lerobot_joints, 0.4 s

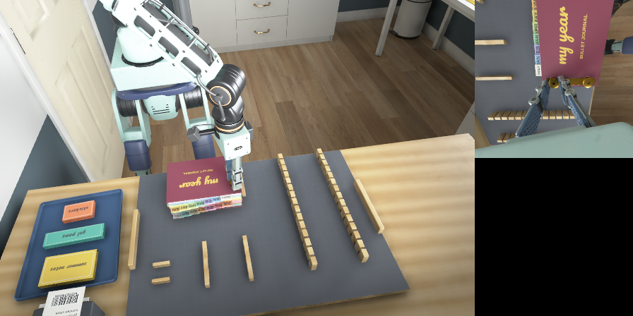R joints 11 51 48 104 -50 49 -40, 476 205 103, 0 0 -100, -98 -21 0, 24. Torso joints 395. Base. Camera 1020 153 745, -69 8 -72, 16 99 -5
{"j1.pos": 10.8, "j2.pos": 51.4, "j3.pos": 48.0, "j4.pos": 104.0, "j5.pos": -50.1, "j6.pos": 48.8, "j7.pos": -40.0, "grip.pos": 17, "t1.pos": 395.1, "forward.pos": 0.0, "left.pos": 0.0, "turn_left.pos": 0.0}

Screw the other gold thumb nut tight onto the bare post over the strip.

{"j1.pos": 3.9, "j2.pos": 46.5, "j3.pos": 37.9, "j4.pos": 104.2, "j5.pos": -40.3, "j6.pos": 43.7, "j7.pos": 3.9, "grip.pos": 10, "t1.pos": 395.3, "forward.pos": -0.1, "left.pos": 0.0, "turn_left.pos": 0.0}
